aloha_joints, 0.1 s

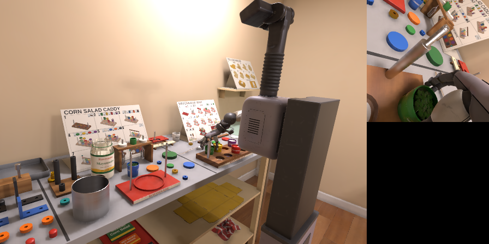R joints 94 76 65 131 -115 -38 19, 398 -129 912, 0 0 -100, 70 71 0, 68, tips 13 -1 104, 20 80 105, 5 79 105, -8 34 54. Torso joints 810. Base. Camera -300 753 1317, 71 -67 -23, -68 -73 6
[1.637, 1.326, 1.141, 2.290, -2.008, -0.662, 0.323, 0.85, 0.013, -0.001, 0.104, 0.020, 0.080, 0.105, 0.005, 0.079, 0.105, -0.008, 0.034, 0.054, 0.810, 0.000, 0.000, 0.000]

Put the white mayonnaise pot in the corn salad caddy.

[1.681, 1.341, 1.162, 2.309, -1.943, -0.705, 0.298, 0.85, 0.013, -0.001, 0.104, 0.020, 0.080, 0.105, 0.005, 0.079, 0.105, -0.008, 0.034, 0.054, 0.810, 0.000, 0.000, 0.000]
